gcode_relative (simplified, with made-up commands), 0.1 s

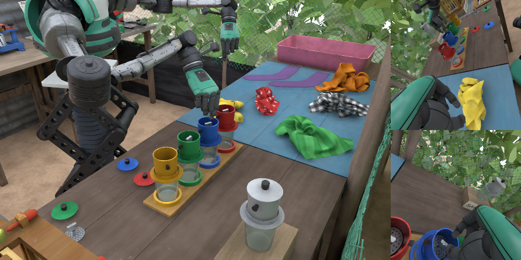R 451 -266 192, -1 0 -100, 61 -79 0, 5, tips 16 32 124, 15 61 125, 7 44 67, -10 41 60, -21 39 54. L 507 196 221, 0 0 -100, 0 100 0, 5, tips 15 -32 124, 15 -61 125, 6 -44 74, -10 -40 66, -21 -39 60. Base. Camera 470 -1146 649, -6 86 -51, 100 6 -1

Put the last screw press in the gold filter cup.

T1 G91 G1 X0.0 Y-0.3 Z0.5 A0.0 B0.0 C0.0 S5.7
T2 G91 G1 X0.0 Y0.0 Z0.0 A0.0 B0.0 C0.0 S5.1
